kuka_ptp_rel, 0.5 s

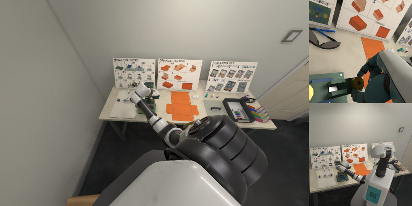R joints 19 10 83 -27 -94 75, 469 -403 131, -1 0 -100, 15 -99 0, 15, tips 14 24 124, 16 66 125, 7 43 66, -9 40 59, -21 40 53. Torso joints 454. Base. Head -41 51. Camera 50 -54 763, 47 -42 -78, -66 -75 0

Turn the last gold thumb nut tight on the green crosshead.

PTP_REL {A1 -12.73, A2 18.02, A3 14.96, A4 42.28, A5 22.59, A6 -50.11}
GRIP(17.3)
SET_index({index_x -0.8, index_y 3.4, index_z 0.1})
SET_middle({middle_x 0.0, middle_y 0.0, middle_z 4.9})
SET_ring({ring_x 0.1, ring_y -0.1, ring_z 3.4})
SET_little({little_x -0.3, little_y 0.0, little_z 2.7})
